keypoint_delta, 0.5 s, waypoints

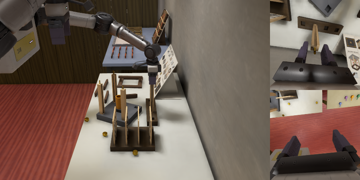R -240 211 809, 0 100 0, 7 0 -100, 94. L 90 611 1322, 0 100 0, 1 0 100, 39. Base. Camera 854, -1 45 89, 100 2 0

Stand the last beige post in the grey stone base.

L499531499500501500499501500
